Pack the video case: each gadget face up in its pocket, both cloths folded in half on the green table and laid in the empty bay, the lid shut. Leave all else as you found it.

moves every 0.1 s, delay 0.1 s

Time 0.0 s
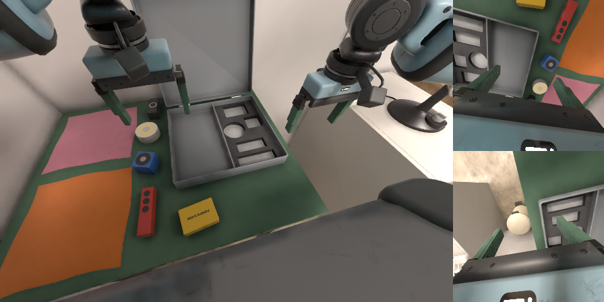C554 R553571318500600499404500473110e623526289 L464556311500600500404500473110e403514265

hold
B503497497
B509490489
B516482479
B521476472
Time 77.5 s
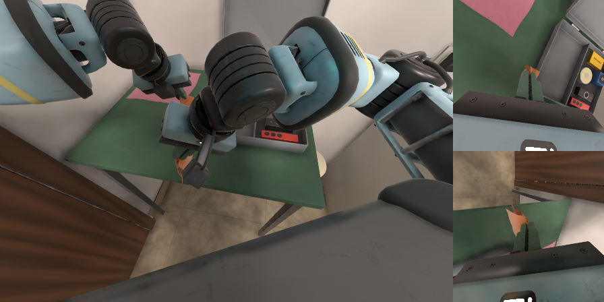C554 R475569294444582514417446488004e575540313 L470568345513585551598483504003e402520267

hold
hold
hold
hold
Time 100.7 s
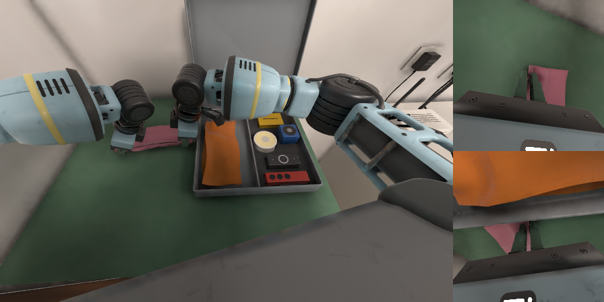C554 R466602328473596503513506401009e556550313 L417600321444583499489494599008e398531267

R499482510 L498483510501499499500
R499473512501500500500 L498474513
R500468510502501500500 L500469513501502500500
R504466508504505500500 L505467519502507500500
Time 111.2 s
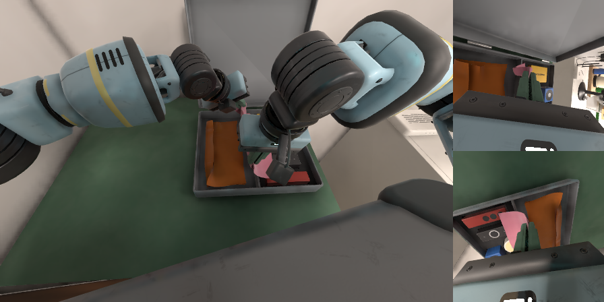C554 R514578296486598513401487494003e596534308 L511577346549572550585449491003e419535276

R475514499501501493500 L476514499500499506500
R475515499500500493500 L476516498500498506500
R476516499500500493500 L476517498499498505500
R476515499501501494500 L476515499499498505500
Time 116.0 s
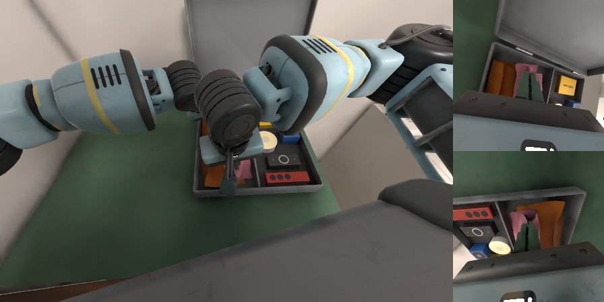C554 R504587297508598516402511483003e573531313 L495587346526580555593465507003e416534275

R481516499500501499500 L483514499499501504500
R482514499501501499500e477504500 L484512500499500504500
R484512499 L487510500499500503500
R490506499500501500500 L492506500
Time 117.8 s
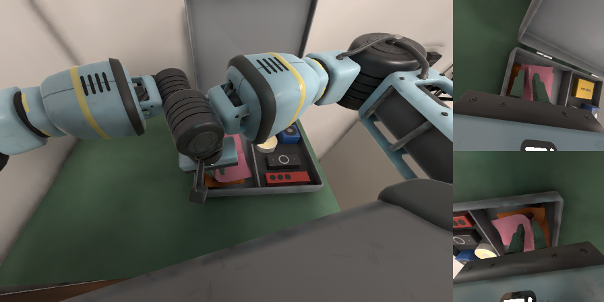C554 R494591296510598515402512486018e561533314 L487590346522582553595470507018e411534273

R502463508501492499505 L479468499492501502500
R504473513502486498500 L463479499487501502500
R504482518502482497504 L452488499483502502500
R504485519502481497500e510485497 L449491499481502503500
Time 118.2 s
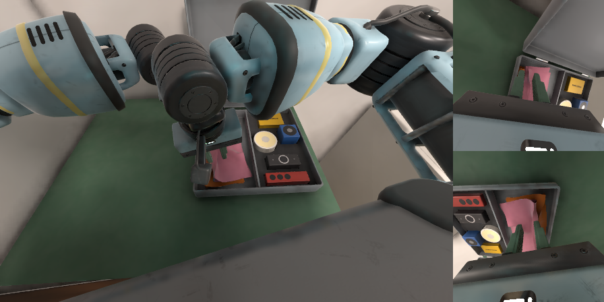C554 R495577300509598518405514474023e563526313 L477578346520588543596473509018e407527271

R505485519502481497504e512483497 L449491499481502503500
R506484518502481496500e510486497 L450490499481502503500
R505485518502481496504e509492498 L449491499481502504500
R504485519503481496500e507494498 L449491499482502504500
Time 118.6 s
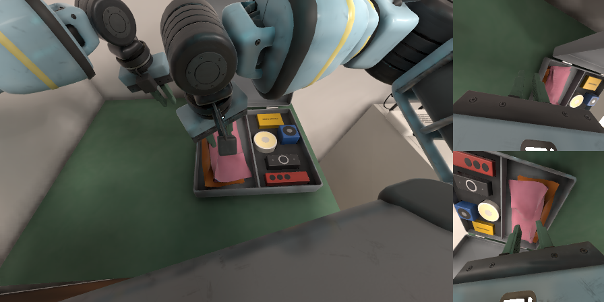C554 R497570308508597523417519448031e568520312 L455574345517597516597480513018e406526270

R504485519503481496504e508491497 L456492499484501503500
R505485518502481495500e507491497 L466494499487501503500
R505484518503482495504e508494498 L479495500493501502500
R505485518503482495500e507495498 L491498500497500501500
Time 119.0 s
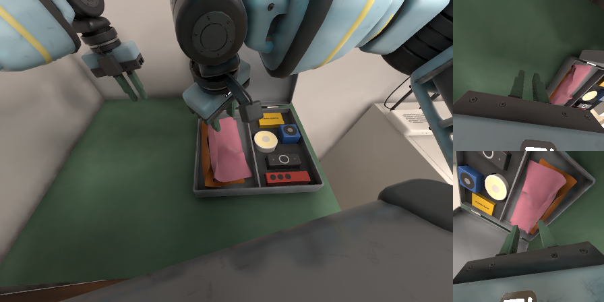C554 R499563316506596528436526428039e571516311 L436570344514599492598488514018e414524273

R505485518503481494504
R504484519503481494500
R505485519503482494504
R505485518503482494500
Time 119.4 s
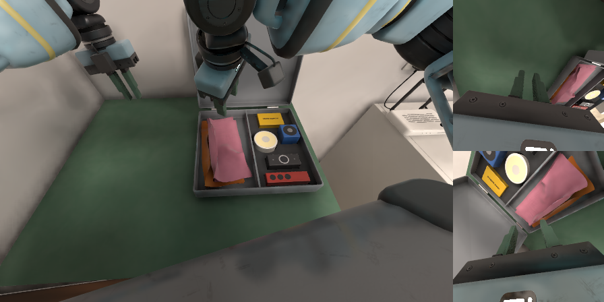C554 R501557324505594534461534414047e574514310 L434570344513599489598489515018e416524274

R504485518503482494504
R504484518503482493500
R505485518503482493504
R505485519503482493500
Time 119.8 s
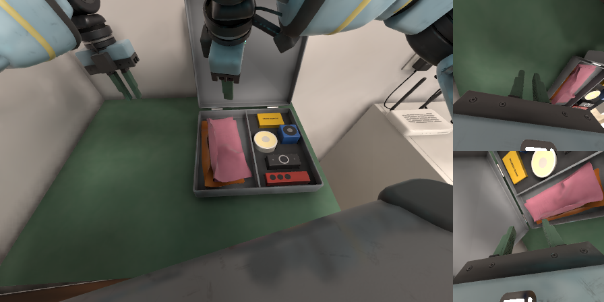C554 R503550332504592539489539409055e577512309 L434570344513599489598489515018e416524274

R505485519503482493504e506491496
R504484518504482492500
R504484518504483492504
R505485518503483492500
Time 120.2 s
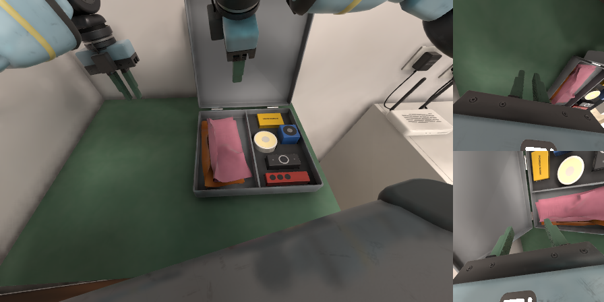C554 R505543340502590544518543412063e579509308 L434570344513599489598489515018e416524274

R505485519503483492504
R505485518504483491500
R505485518504483491504
R505485518504483491500
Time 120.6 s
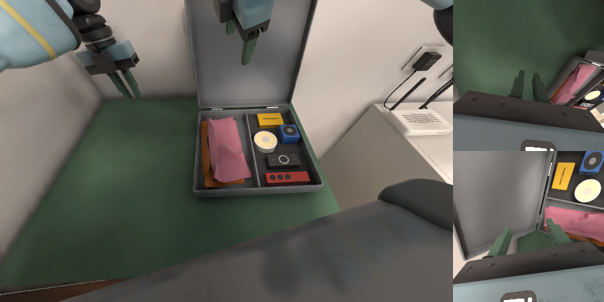C554 R507537348501587549545543422071e580507307 L434570344513599489598489515018e416524274

R505485519504483491504
R504485519504483490500
R504485518504484490503
R504485518504484490500
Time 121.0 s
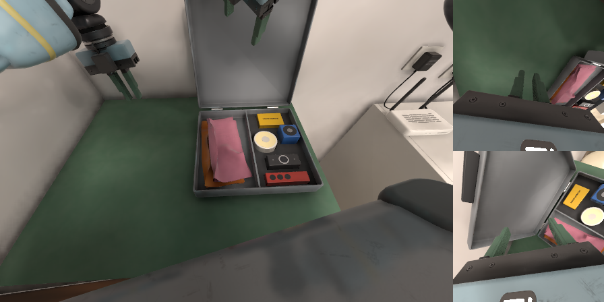C554 R509530356500584554569539439079e580505306 L434570344513599489598489515018e416524274

R505484518504484490504e501492496
R505484518504484490500
R505485518505484489504
R504485518505484489500
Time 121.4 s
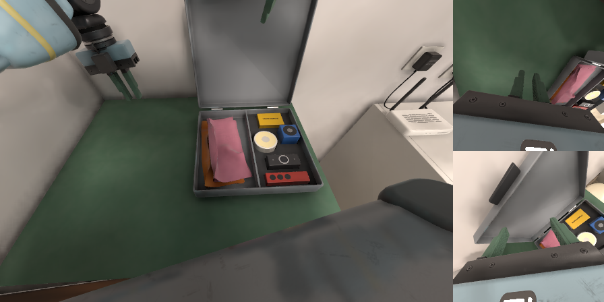C554 R511524364499581558586530460086e580502305 L434570344513599489598489515018e416524274

R504485518504484489504
R504485519504485489500
R505485518505485488504
R505485518505485488500
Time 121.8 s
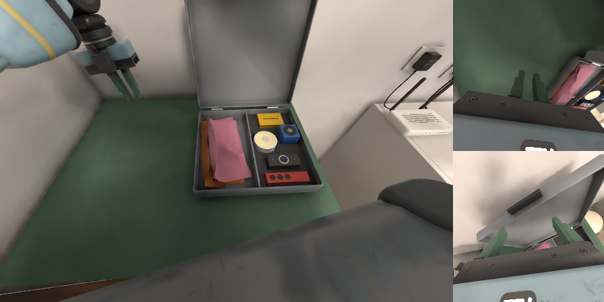C554 R513517372497578563597517483094e579501304 L434570344513599489598489515018e416524274

R505486516504487490500
R503489513503490492500
R502493508502494495500
hold
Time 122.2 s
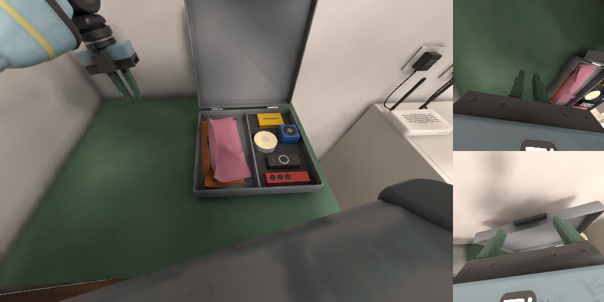C554 R515512379496575566600502503098e577500304 L434570344513599489598489515018e416524274

R500499500501499499503
hold
hold
hold
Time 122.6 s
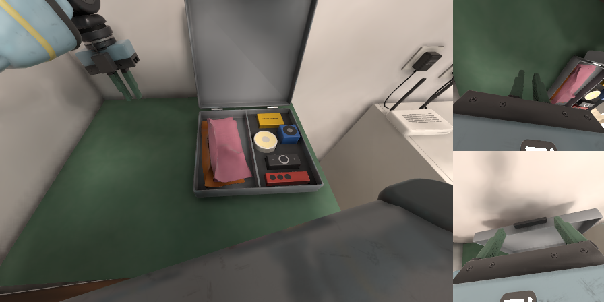C554 R515511380497574567600499506101e577499304 L434570344513599489598489515018e416524274

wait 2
R500508505500500501496
R501514510500500501493
R501517513
R500515512500500500496
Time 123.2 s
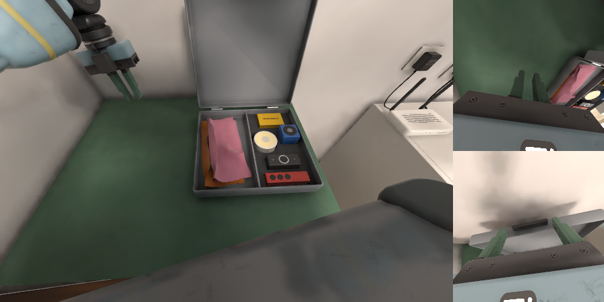C554 R516515382496574567600500506094e577501305 L434570344513599489598489515018e416524274

R499513509e498503502
R500511505
R500507502
R500507501499501500478
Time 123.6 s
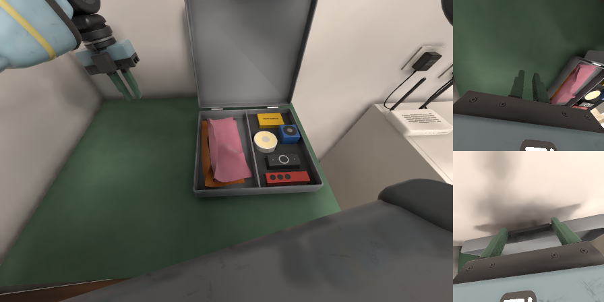C554 R516519386496573568600500506090e577503306 L434570344513599489598489515018e416524274

R500507501498501500500
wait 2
R500507498
R500504489495500500500
R501502477491500500500
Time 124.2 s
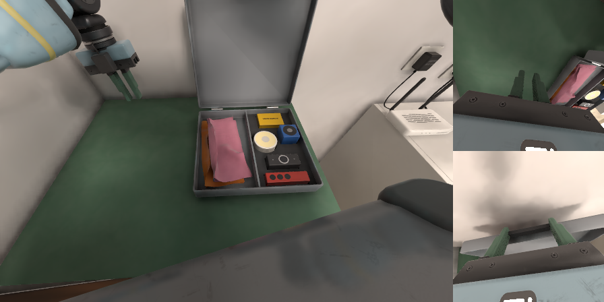C554 R516519386496573569600500506080e577503306 L434570344513599489598489515018e416524274

R501500461485500500500
R502501449482500499500
R502505443481500499500e509492494
R503510441480500499500e511493494
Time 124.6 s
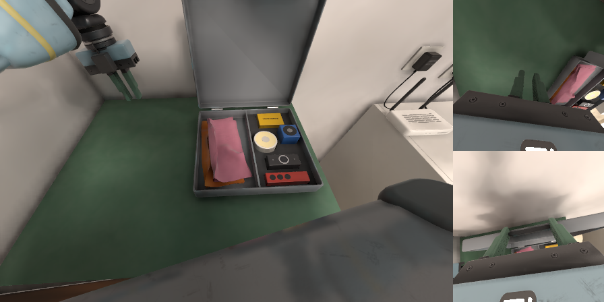C554 R516516372497580560600500506080e580500304 L434570344513599489598489515018e416524274

R503515441481500499500e512498496
R503519442482500499500e512503498
R503523445483500500500e512506500
R503526446484500500500e513507500
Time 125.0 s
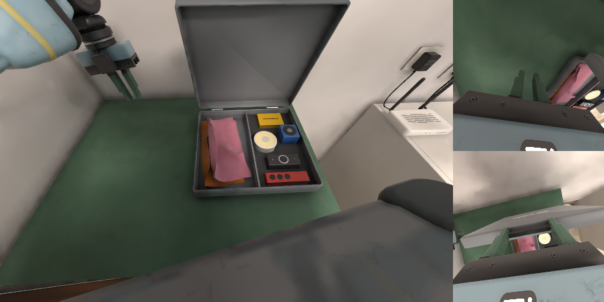C554 R518517347498591541600500505080e585498301 L434570344513599489598489515018e416524275

R503529448485500499500e512507500
R503532448484500500500
R503536450483500499500
R503540453484500499500
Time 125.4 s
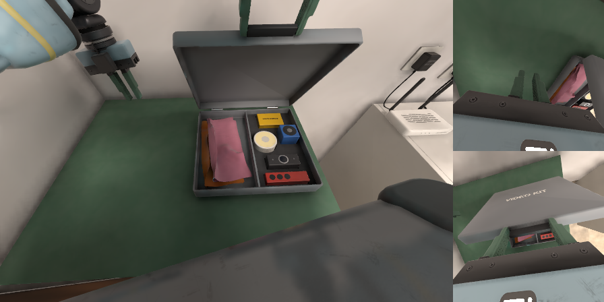C554 R519525324499596527600500505080e591499301 L434570344513599489598489515018e416524275

R503544456485500499500e509515504
R503547460485500500500e509517504
R503550465486500500500e507520506
R503551469489500500500e506522507
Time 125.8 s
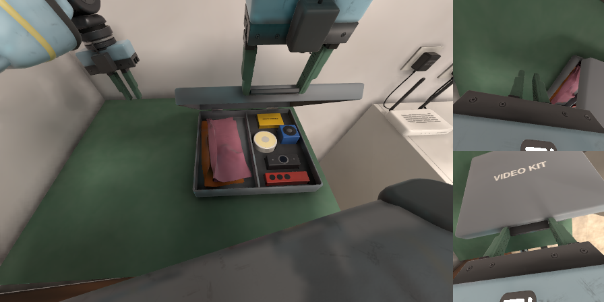C554 R520540304500599512600500505080e594504302 L434570344513599489598489515018e416524275

R503553474491500500500e504523507
R503554478492500500500e502526508
R502550483494499500500e500525508
R502545488496499499500e499520507
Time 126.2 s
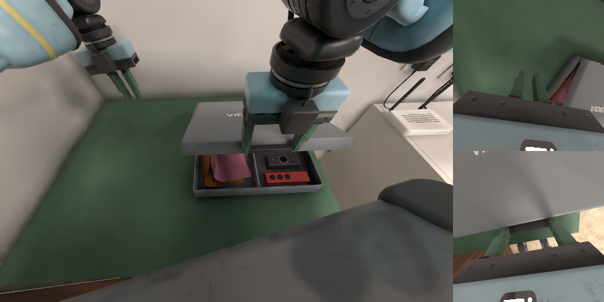C554 R521560289500600500600500505080e596512305 L434570344513599489598489515018e416524275

R502537493
R502531496499500500500
R502528498499500500500
R502527498498500500500
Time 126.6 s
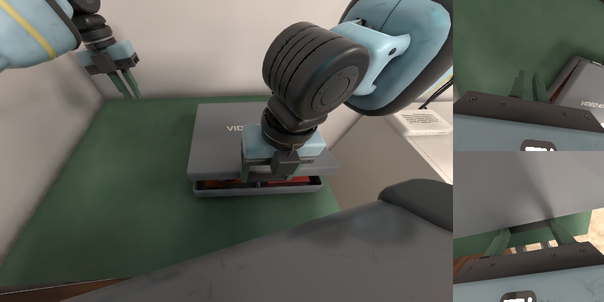C554 R521576284500600496600500505080e595520307 L434570344513599489598489515018e416524274

R502526499
R502523500
R502515501499500500500
hold
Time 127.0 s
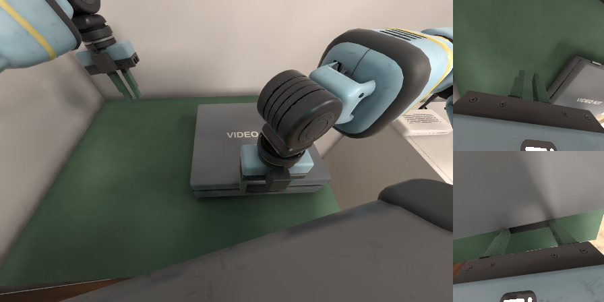C554 R521586282500600495600500505080e594526308 L434570344513599489598489515018e416524275

hold
R502506501
hold
R502508501
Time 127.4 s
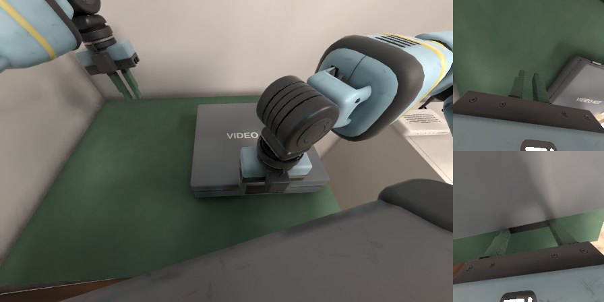C554 R521587282500600495600500505080e594526308 L434570344513599489598489515018e416524275

R502510501
R502511501
R502511501
R502513501
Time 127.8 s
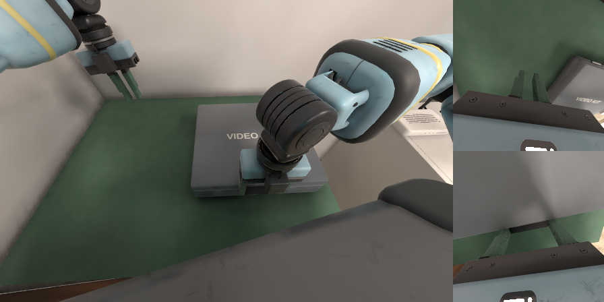C554 R521588282500600496600500505080e594527309 L434570344513599489598489515018e416524275

R502515501
R502517501
R502519501e500508500
R502522501
R502524501
R500501502499500500500 L500502502
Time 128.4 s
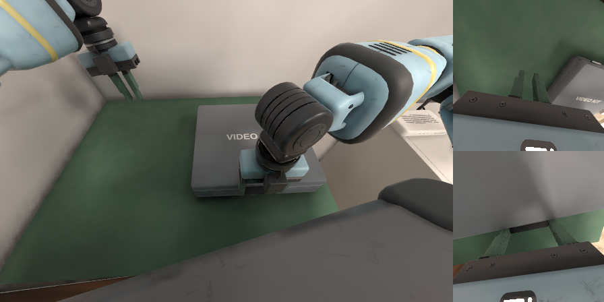C554 R521589283500600495600500505080e594528309 L434571345513599490598489515018e416525275

R500501502500500500500
hold
R500501502
hold
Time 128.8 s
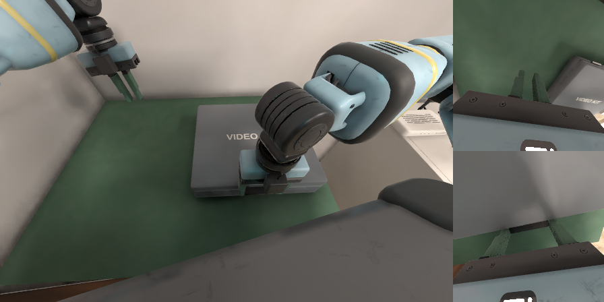C554 R521589282500600495600500505080e594528309 L434571345513599489598489515018e416525274

hold
R500500501500500500500 L500501501
hold
hold
hold
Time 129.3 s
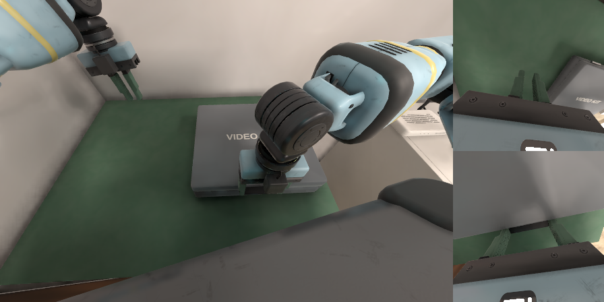C554 R521589282500600495600500505080e593528309 L434571345513599489598489515018e416525274

R500500500
hold
hold
hold
R500500500500500500506 L500500500500500500511
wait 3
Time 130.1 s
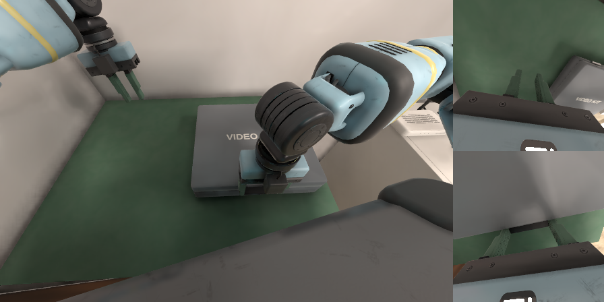C554 R521589282500600495600500505080e593528308 L434571345513599489598489515029e416525274

R500500500500500500510 L500500500500500500519
hold
hold
hold
